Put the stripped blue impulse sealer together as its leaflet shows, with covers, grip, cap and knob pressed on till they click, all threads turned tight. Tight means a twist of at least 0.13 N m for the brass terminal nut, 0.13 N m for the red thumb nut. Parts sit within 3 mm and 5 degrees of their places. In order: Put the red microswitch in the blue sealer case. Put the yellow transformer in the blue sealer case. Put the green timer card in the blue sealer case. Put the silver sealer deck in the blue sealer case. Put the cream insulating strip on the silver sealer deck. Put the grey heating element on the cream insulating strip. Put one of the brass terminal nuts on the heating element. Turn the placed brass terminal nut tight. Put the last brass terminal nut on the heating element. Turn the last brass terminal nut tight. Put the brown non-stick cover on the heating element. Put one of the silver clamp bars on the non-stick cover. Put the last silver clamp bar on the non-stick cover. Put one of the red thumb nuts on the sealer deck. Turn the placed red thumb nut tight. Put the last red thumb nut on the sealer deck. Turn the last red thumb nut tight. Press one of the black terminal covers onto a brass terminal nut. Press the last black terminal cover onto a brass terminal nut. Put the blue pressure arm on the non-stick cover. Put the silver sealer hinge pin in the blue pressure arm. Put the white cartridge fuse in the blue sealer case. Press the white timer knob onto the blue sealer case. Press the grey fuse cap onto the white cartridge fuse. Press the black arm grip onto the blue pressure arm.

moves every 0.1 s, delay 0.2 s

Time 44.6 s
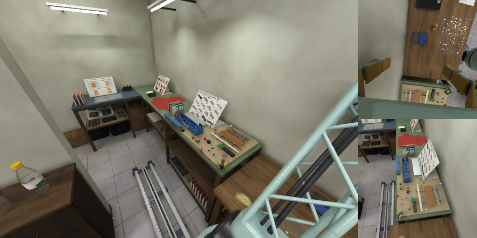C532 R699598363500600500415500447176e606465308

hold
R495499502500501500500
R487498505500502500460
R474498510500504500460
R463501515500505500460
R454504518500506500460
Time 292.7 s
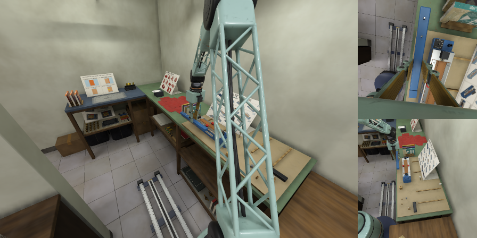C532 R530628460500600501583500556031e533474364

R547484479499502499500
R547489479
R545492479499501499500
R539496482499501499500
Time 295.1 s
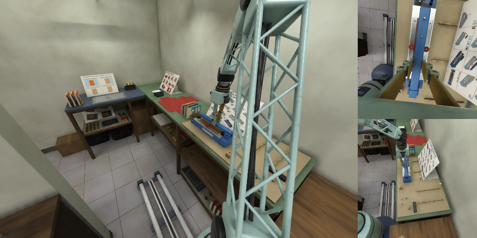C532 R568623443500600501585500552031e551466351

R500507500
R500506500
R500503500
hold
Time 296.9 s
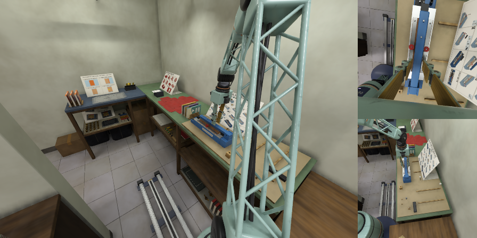C532 R569622443500600501585500552039e551466350

R528497494510495513500
R531499494511494514500
R533500495513494514500
R533502494514494514500
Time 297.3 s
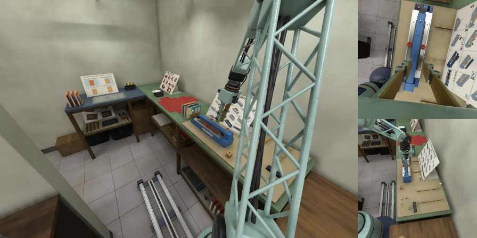C532 R576619441487599510582505557038e559463343

R533503494514494514500
R533504494514494514500
R532505494514494513500
R532506494514495513500
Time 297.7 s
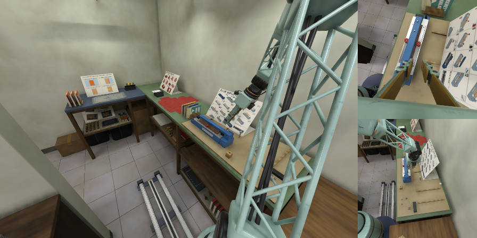C532 R590620439467591526575508566033e574465339

R532508494515495513500
R533509494515495513500
R533511493516496513500
R532514494515496512500
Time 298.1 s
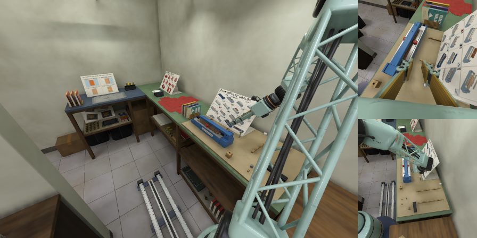C532 R603622436450577539568508573033e594472339

R528517495514497511500
R523517496511497509500
R514517497508498507500
R508514498
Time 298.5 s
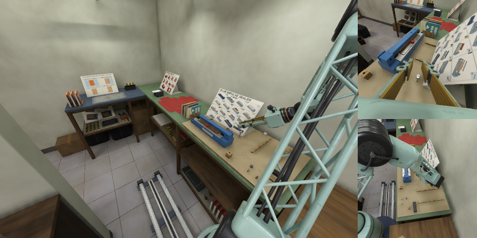C532 R616627434436559550563502578033e616485342

R502510499502500502500
R500506499
hold
R500500500
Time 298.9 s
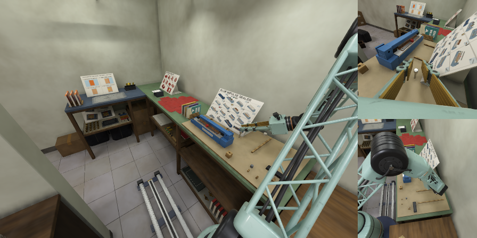C532 R620632433431550553561500579033e626494344

hold
hold
hold
R500505500
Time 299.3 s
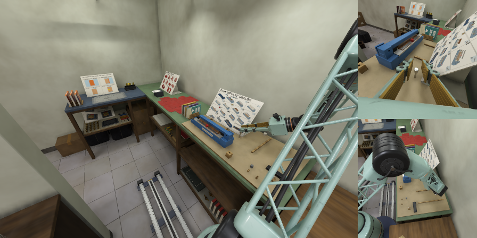C532 R620633433431550553561500579033e626495344

R499509501
R499512501
R500510500
R501508500
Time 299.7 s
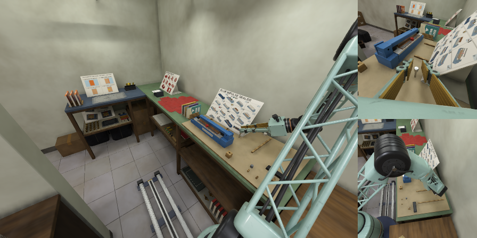C532 R620636433431550553561500579033e627496345

R500506500
hold
hold
hold
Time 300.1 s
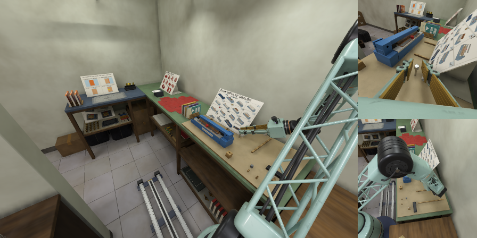C532 R620639433431550553561500579033e628498346

R500500500500500499476
hold
hold
hold
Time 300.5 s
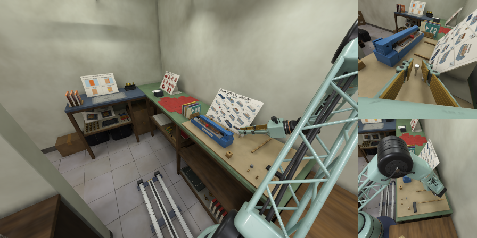C532 R620639433431550553561500579033e628498346

hold
hold
hold
hold
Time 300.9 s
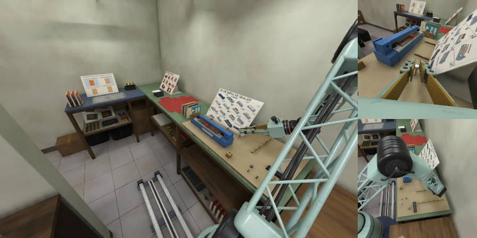C532 R620639433432550553561500579017e628498346

R500490500
R500480500
R500468499
R500465499
R499469496500499499500
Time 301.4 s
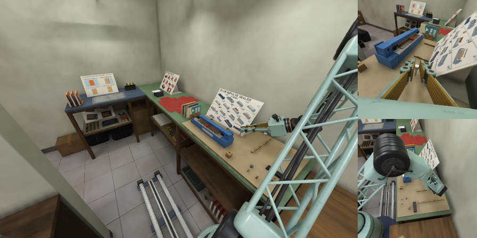C532 R620633433432550553561500579017e626495345

R498478491500498498500
R495487481500496494500
R492492472499494489500
R487497466498492485500
